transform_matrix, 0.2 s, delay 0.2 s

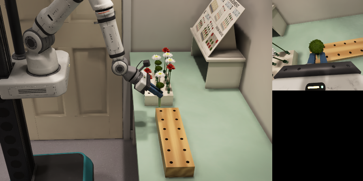R 597 -231 966, 79 -14 -60, -16 -99 1, 13. Base. Camera 346 -1439 1750, 10 84 -53, 99 -11 2
matrix: 0.591 -0.163 0.790 0.597 -0.090 -0.987 -0.136 -0.231 0.802 0.009 -0.598 0.966; gripper: 0.013
base: 0.000 0.000 0.000

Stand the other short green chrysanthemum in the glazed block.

matrix: 0.588 -0.101 0.803 0.569 -0.054 -0.995 -0.086 -0.134 0.807 0.007 -0.590 0.957; gripper: 0.000
